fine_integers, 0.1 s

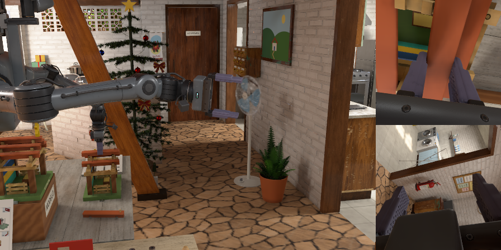R 754 -559 1499, 87 -49 -10, 3 -14 99, 94. L 392 497 1039, 0 0 -100, -10 -100 0, 33. Base. Camera 347 -1550 1692, 25 94 -25, 97 -26 -1
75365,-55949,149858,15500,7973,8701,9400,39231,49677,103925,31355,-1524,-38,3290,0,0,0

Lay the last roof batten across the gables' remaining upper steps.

75385,-55941,149880,15500,7973,8702,9400,39229,49676,103824,31355,-1522,-38,0,-3,17,0
